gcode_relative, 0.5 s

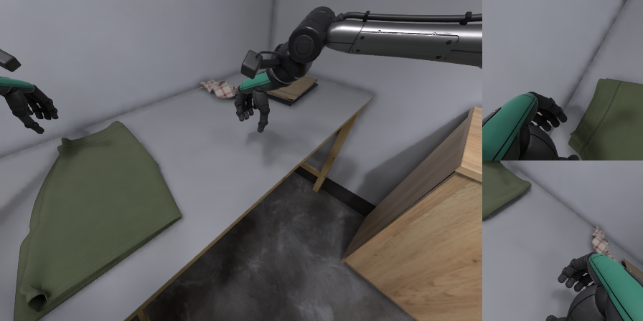R 617 -27 128, 0 1 -100, 79 62 1, 50, tips 15 14 124, 21 79 126, 4 79 126, -13 80 121, -28 82 109. L 637 518 116, 1 3 -100, -97 -24 -1, 50, tips 15 -14 124, 21 -79 125, 4 -80 125, -13 -80 122, -28 -82 109. Base. Head 0 27. Camera 228 0 381, 70 0 -71, 0 -100 0

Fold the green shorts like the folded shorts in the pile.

T1 G91 G1 X50.3 Y-56.2 Z-5.2 A0.1 B0.0 C-12.8 S50.3
T2 G91 G1 X-0.2 Y-0.8 Z-1.3 A-1.6 B-0.4 C6.7 S50.2
